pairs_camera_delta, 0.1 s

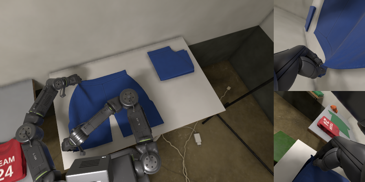R -361 324 905, 1 45 89, -97 22 -11, 0, tips 13 30 104, 18 42 105, 3 43 106, -11 38 102, -24 40 92. L -407 -61 1120, -15 1 99, -92 36 -14, 0, tips 13 -33 104, 17 -46 105, 3 -42 106, -11 -39 103, -23 -39 91. Base. Camera 1080, 1 -40 -92

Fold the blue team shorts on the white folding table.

R: position x=+1 y=-1 z=-2 rotation rx=+0.0 ry=+0.1 rz=-0.1 grip=-1 thumb thumb_x=+7 thumb_y=+42 thumb_z=-29 index index_x=-4 index_y=-26 index_z=-16 middle middle_x=+1 middle_y=-16 middle_z=-9 ring ring_x=+0 ring_y=+0 ring_z=+0 little little_x=+0 little_y=+0 little_z=+0 | L: position x=+0 y=-1 z=-1 thumb thumb_x=+8 thumb_y=-42 thumb_z=-30 index index_x=-2 index_y=+24 index_z=-14 middle middle_x=+1 middle_y=+15 middle_z=-9 ring ring_x=+0 ring_y=+0 ring_z=+0 little little_x=+0 little_y=+0 little_z=+0 | base forward=+0 left=+0 turn_left=+0.0
